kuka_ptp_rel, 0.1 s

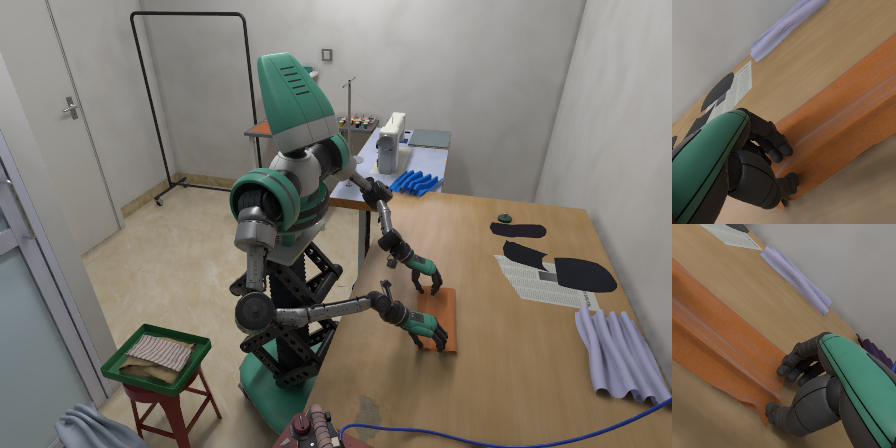R joints 27 52 -44 108 24 -41 36, 529 -183 822, 24 8 -97, 92 30 25, 34, tips 16 25 124, 21 73 126, 4 74 125, -12 75 122, -27 77 110. L joints 43 32 -70 111 0 -83 78, 478 50 821, 18 1 -98, -98 -12 -18, 20, tips 15 -32 124, 21 -67 126, 4 -67 125, -13 -68 122, -27 -70 109. Torso joints 274. Base. Camera 613 -1075 1731, -33 80 -51, 93 38 -1

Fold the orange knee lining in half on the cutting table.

R: PTP_REL {A1 0.69, A2 0.05, A3 0.04, A4 0.71, A5 0.78, A6 -1.31, A7 -0.15}
R: GRIP(33.8)
L: PTP_REL {A1 0.70, A2 0.26, A3 0.32, A4 0.65, A5 1.14, A6 -0.65, A7 -0.37}
L: GRIP(20.5)
L: SET_thumb({thumb_x 0.1, thumb_y 0.6, thumb_z 1.0})
